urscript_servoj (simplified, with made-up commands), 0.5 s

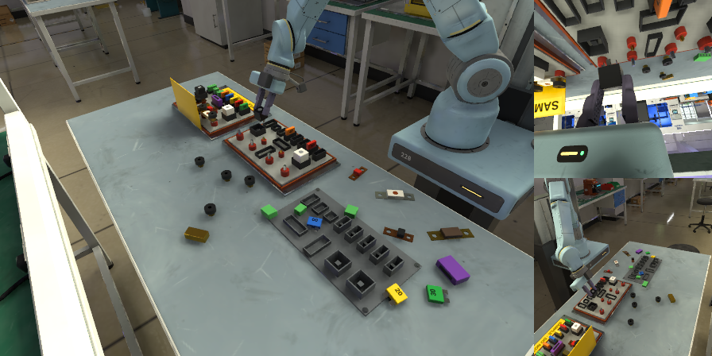R joints 48 32 -2 116 52 34 -116, 444 -335 108, 49 5 -87, -7 100 2, 27. Torso joints 491. Base. Camera 871 320 533, -41 -64 -65, -81 58 -6
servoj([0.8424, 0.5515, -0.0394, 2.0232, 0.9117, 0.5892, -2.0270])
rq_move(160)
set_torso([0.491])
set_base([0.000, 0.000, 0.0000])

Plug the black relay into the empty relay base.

servoj([1.0036, 0.6209, 0.0963, 2.0329, 1.2011, 0.5401, -2.3038])
rq_move(255)
set_base([0.000, 0.000, -0.0001])
